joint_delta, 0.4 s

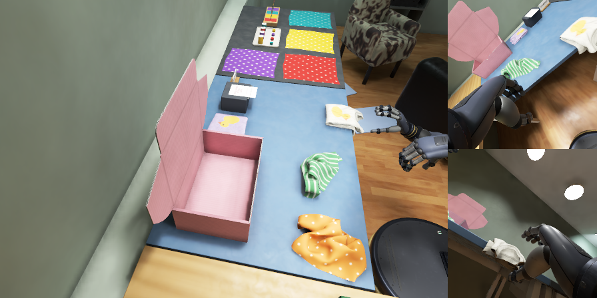R joints -24 -8 32 95 148 -57 -139, 398 -338 798, 98 2 -17, 17 0 98, 86, tips 15 -4 124, 21 97 125, 4 97 126, -12 98 121, -27 95 107. L joints 86 21 -92 132 49 -99 103, 389 3 931, -1 0 -100, -99 11 1, 42, tips 15 -18 125, 21 -76 125, 4 -75 125, -13 -76 121, -28 -78 109. Torso joints 654. Base. Camera 852 650 1588, 14 -66 -73, -98 -20 -1

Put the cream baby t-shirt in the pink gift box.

R513503499481506486488499t500500500i500500500m500499500r500500500l499503499 L500500500500500500500499t500500500i501500500m500500500r500500500l500500500 B500500500
